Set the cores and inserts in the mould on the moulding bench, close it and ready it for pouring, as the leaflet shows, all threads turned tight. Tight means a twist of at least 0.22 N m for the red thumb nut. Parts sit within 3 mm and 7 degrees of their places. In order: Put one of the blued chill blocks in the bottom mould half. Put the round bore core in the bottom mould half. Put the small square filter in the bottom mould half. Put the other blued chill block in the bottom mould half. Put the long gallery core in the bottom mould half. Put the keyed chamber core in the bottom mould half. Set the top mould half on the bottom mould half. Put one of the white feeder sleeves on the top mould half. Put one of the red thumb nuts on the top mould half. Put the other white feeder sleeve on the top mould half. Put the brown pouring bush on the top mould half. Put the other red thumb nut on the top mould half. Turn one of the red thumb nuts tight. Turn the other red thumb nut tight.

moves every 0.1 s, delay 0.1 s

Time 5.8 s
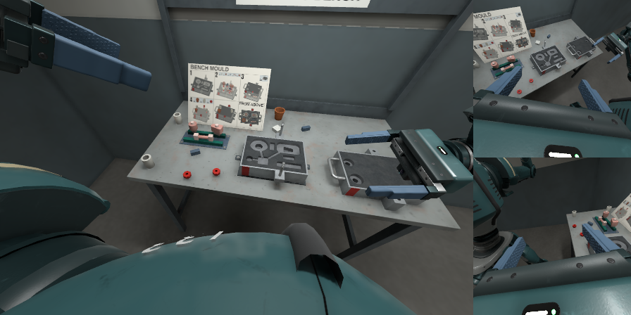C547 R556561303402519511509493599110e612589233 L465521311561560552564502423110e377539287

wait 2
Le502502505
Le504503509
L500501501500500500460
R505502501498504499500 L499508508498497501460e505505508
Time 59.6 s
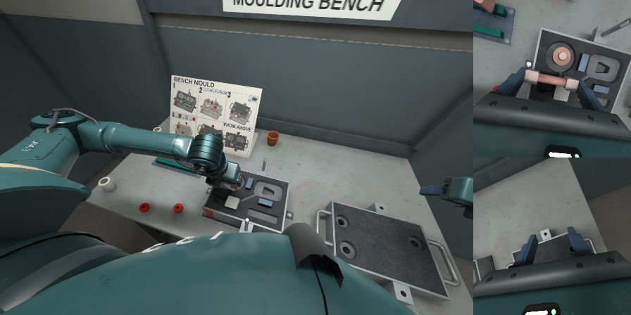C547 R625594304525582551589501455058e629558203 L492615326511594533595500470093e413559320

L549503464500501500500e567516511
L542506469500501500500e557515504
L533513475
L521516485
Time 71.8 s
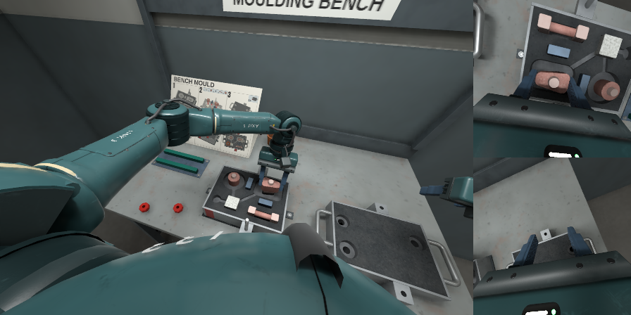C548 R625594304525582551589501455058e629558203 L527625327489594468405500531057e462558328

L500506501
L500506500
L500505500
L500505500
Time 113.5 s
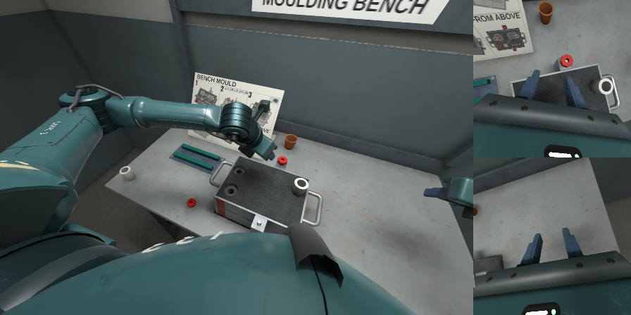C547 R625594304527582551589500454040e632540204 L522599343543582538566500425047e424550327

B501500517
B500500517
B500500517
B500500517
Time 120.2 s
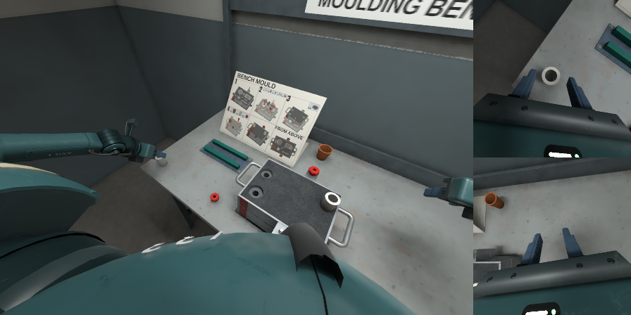C547 R625594304527582551589500454040e632540204 L417630369515582555597500474060e376542286

L502517506
L501512504
L500508503
L500504502
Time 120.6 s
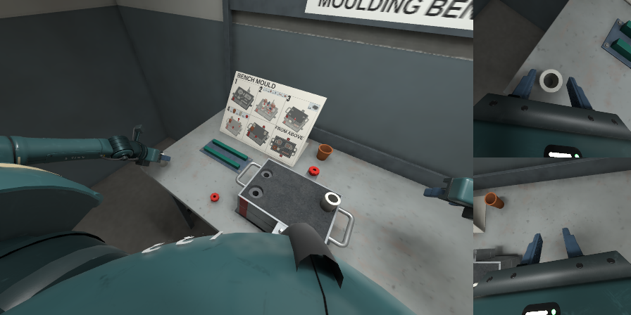C547 R625594304527582551589500454040e632540204 L418638372516582555596499474060e379547291

hold
L500500500
hold
L500500500500500500460
L500500500500500500460
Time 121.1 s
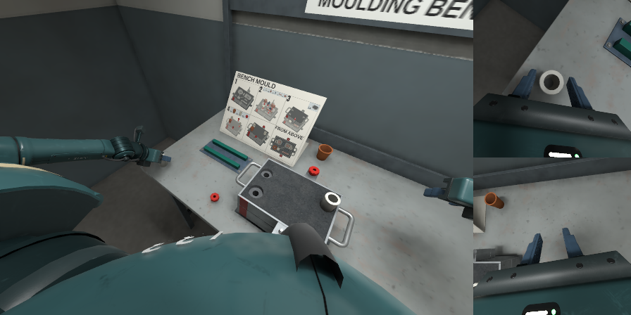C547 R625594304527582551589500454040e632540204 L418639372516582555596499474057e379547291

L500500500500500500460
L500500500500500500460
L500500500500500500460
hold
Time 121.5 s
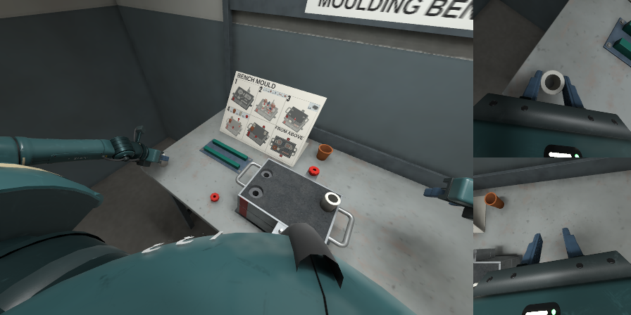C547 R625594304527582551589500454040e632540204 L418639372516582555596499474038e379547291

L500499500
L500493500
L501486499
L505476497500501500500
L512469496500502500500
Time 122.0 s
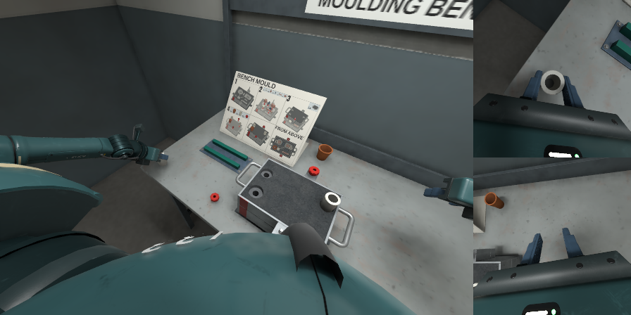C548 R625594304527582551589500454040e632540204 L418636372515582555597500474038e379546290

L524468492500503500500
L536471488500504500500
L544477485500504501500
L548484484500505500500
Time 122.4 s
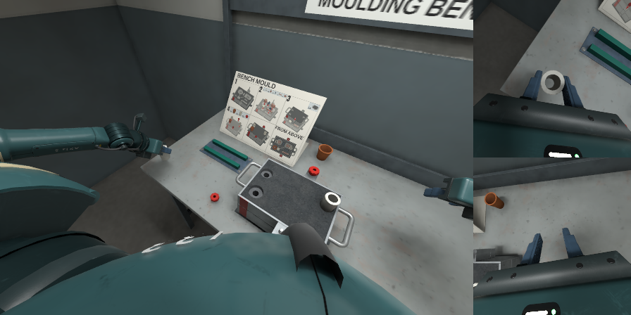C547 R625594304527582551589500454040e632540204 L431621368518582555595500469038e377542288

L549488484500505500500e509504517
L549490484499505500500e511503520
L550490484500505500500
L549492483500505500500
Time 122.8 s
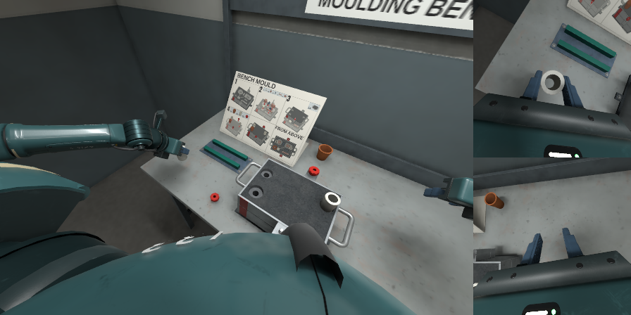C547 R625594304527582551589500454040e632540204 L450616362521582553593500463038e380544293

L550491483500505500500
L550491483500505500500
L549491484500505500500
L550490484500505500500e532507530
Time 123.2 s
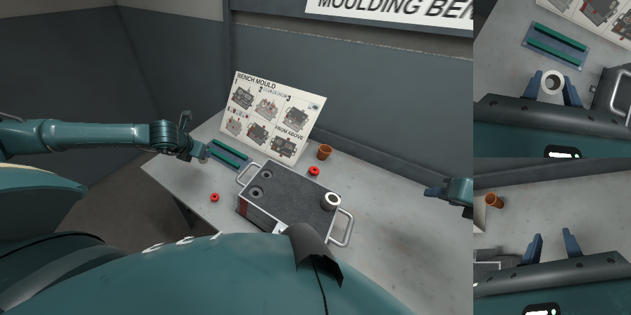C547 R625594304527582551589500454040e632540204 L472612354525582552590500456038e389548304

L550490483500505500500
L549491483500505500500
L549491483500505500500
L549490484500505500500
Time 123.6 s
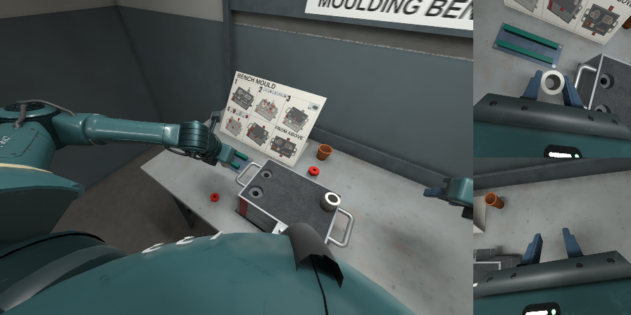C547 R625594304527582551589500454040e632540204 L494608347529582550586500450038e404552317

L549491484500505500500e546503521
L547491484500505500500e546500518
L540493486500504500500e541499513
L532497489500503500500e533502508
